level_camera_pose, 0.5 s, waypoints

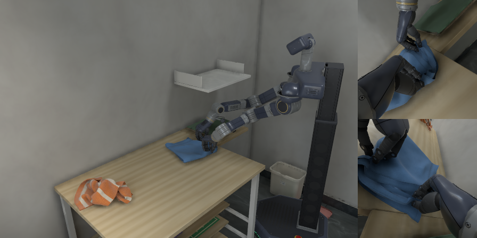R 127 917 1770, -7 100 5, -88 -4 -47, 0, tips 14 36 125, 21 50 126, 4 51 126, -12 47 122, -28 49 109. L 170 911 1630, -6 99 11, 49 13 -86, 0, tips 18 -34 124, 22 -51 126, 2 -48 126, -13 -47 122, -27 -49 110. Base. Camera 1735, -1 39 92, 100 3 0
R532729693493600505412496453000t500500500i500500500m500500500r500500500l500500500 L542728657494599511549513414000t500500500i500500500m500500500r500500500l500500500 B500500500

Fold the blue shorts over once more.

R533729693493600505412496453000t502502498i500510500m500512500r499517501l497519502 L542729657494599511549512414000t503458478i496526487m503512493l499500500
